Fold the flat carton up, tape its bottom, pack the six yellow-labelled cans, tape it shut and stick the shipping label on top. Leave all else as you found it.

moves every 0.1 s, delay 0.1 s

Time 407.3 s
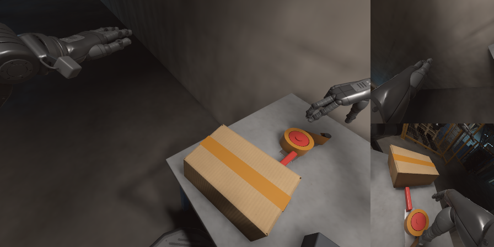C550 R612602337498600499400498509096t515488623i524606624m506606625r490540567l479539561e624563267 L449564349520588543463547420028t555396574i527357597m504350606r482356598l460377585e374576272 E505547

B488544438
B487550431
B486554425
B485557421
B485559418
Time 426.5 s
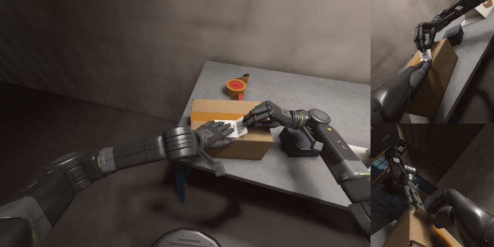C550 R550611340414550506450413503000t516540624i524552625m507552625r489543556l478542551e605604265 L520627323512599512432517429031t555396574i527356596m504345600r482355597l460377585e422606293 E505547

Rt500498500i500502500m500502500 Li499503503m502501499
R500499500t500498500i500503500m500503500 Lm502500498
Rt499494500i500507500m500508500r500499501l500499501 Li500501501m501503501
Rt499487500i500512501m500513500r501497503l500500503
Rt498485500r500498506l500499504 Li500502502m500503503
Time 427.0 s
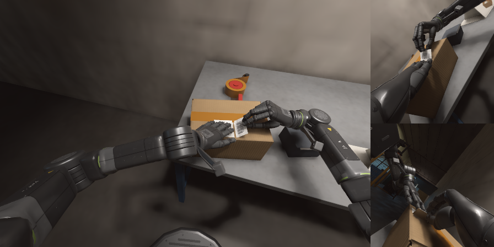C550 R550611341414550506450413503011t516533624i523559625m507560625r490541557l478542552e604604265 L520627323511599511432516429031t555396574i527356596m506345597r482354596l460377585e422606294 E505547

Rt498486499l501498506
Rt498491500r500500503l501498503 Lm500502504r500502502
Rr500500502l501500502 Lm500503505
Rt498497500m499500500r500500502l500500502 Lr500502503
Rr500500502 Li500502503m499503505r501502503
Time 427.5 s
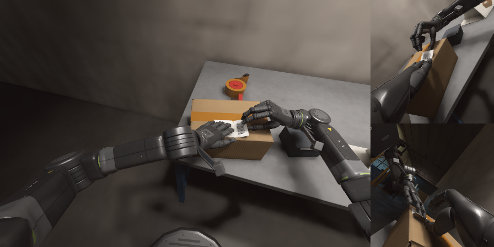C549 R550611341414550506450413503029t516522624i523566626m507567625r490540563l478540557e605604265 L520627323511599511432516429031t555396574i526356596m505345599r482355597l460377585e422606294 E505547

R501500499t497498501r500500502 Lm499504505
R508499499t497499501r500500502 Lm499504505
R516497499r500500502l501499501 Li501501501m499503504
R526492498t499499501 Lm499504504
R532487497t500501500 Lm499504505
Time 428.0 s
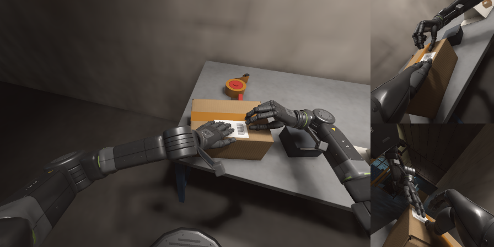C550 R554611340414550506450414503029t513522624i523566626m506567625r490540566l478539559e606604265 L520627323512599512432516429031t555396574i527356597m505345600r482355597l460377585e422606294 E505547

R539480497t502505500 L500503499i500502501
R542476497 L502503499
R539474496 L508503498498500502500m499505506
R534474497 L514504498i500503503m500505506e517498507
R528475498t500501500 L521504497
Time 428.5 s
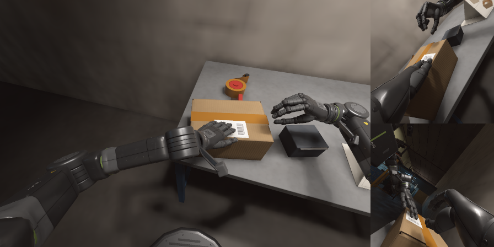C550 R573601339414550506450413503025t515527624i523566626m506567625r490540566l479539560e612596265 L522627323512599512432517429030t555396574i526358597m503345600r482355598l460377585e424607294 E505547

R526476498 L523505497i501502503m502506507
R521479498 L517505497i501502503
R516484498 L506505498m503506507
R508490499 L489505500i501501501r500501501
L476505501m504507507
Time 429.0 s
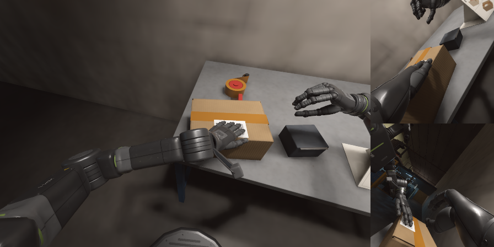C550 R584591338414550506450413503024t515527624i523566626m506567625r490540566l479539560e615589266 L529627323512598513432518429030t555396574i527357598m504345600r483355598l460377585e430607295 E505547

R499498500 L467505501m502507507
L463504502i500501501m500507508
L462505502m498508509
L465504502i499501502m497508510
L476504501m496509510
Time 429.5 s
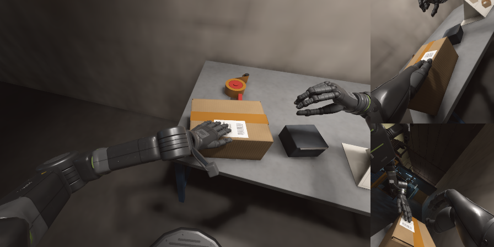C550 R584591338414550506450413503024t515527624i523566626m506567625r490540566l479539560e615589266 L514627324512598513431517430031t555396574i528356596m508345600r483355597l460377585e415606292 E505547

Lm496510510r499502502
Li499501501m495511511
Li499500500m495510510
Li499500500
Li499501501m495510510
Li499501500
R497499499 Lm495511511r500501501
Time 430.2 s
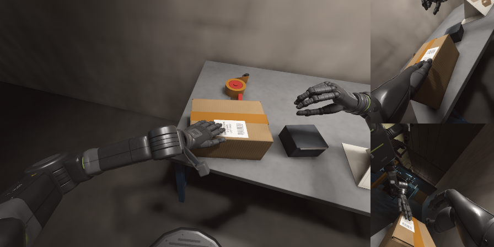C550 R584591338414550506450413503024t515527624i523566626m506567625r490540566l479539560e615589266 L512627324512598513431517430031t555396574i527356597m506345600r482356598l460377585e413605291 E505547

Li500501501
Li500502502
Li500502503
Lm495511512r499500500
Lm496512512r499500500
L491494500496498503500i500501501r500499500
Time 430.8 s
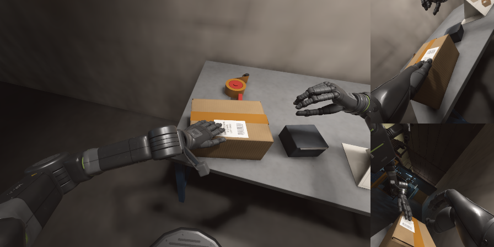C550 R584591338414550506450413503024t515527624i523566626m506567625r490540566l479539560e615589266 L512627324512598513431518430030t555396574i526357598m505346601r482356598l460377585e413605291 E505547

L483473501494498505500m496512511e497479516
R500497500 L476455502493499507500i501500500r501500500
R502492499 L473444502493500507500i501499499m499503503r500499499
R506487498 L471444501493500506500i501499498m502493494
R509481497 L468444501494500506500i500499499m503491492r500500499
